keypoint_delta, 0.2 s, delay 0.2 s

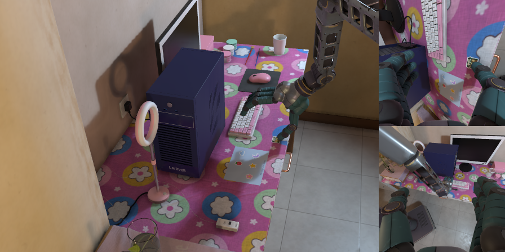R 587 634 1487, -82 57 -1, 5 8 100, 202, tips 0 -119 232, 37 116 235, 0 116 235, -37 116 235. L 244 1167 1543, -60 78 20, 73 63 -27, 171, tips 0 107 230, 37 -93 234, 0 -93 234, -37 -93 234. Camera 2009, -4 61 79, 100 7 0

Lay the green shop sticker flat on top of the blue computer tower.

R499501502499499499499499499 L491531499437482521501456491t500474505i500500500m500500500r500500500
